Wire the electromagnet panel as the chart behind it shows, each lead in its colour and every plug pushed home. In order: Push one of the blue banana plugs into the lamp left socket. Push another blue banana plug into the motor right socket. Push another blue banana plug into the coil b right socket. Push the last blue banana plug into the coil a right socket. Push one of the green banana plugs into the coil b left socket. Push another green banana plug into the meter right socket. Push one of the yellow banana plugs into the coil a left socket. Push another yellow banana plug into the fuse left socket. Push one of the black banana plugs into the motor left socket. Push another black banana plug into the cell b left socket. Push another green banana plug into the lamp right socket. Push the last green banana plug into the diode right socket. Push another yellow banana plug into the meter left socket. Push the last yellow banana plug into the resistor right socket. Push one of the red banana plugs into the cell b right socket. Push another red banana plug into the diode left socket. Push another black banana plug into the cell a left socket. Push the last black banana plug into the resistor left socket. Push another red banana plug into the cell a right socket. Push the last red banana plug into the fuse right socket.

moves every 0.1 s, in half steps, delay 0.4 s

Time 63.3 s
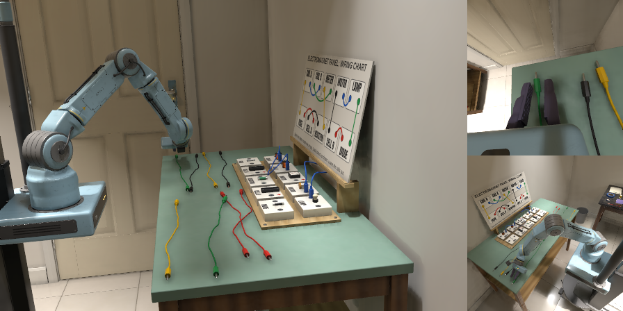C516 R441626735490558581599500512021e404531670

hold
hold
R494506501502498501496
R489514501e497508510
R490518500
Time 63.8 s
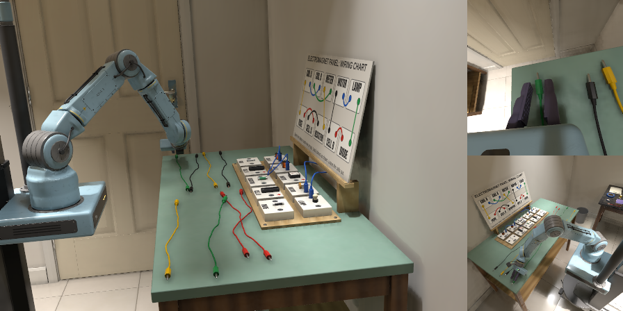C516 R440628736490557581599500512021e404532671

R494516501
R498514499
R498512499
R497512500
R500510500
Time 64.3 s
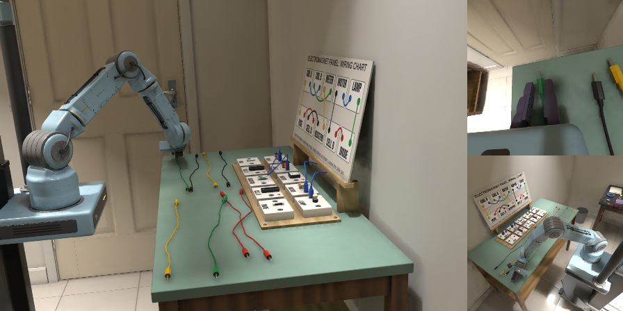C516 R439630736489557582599500513017e404534673

hold
R500504500
R500504500497500500483
hold
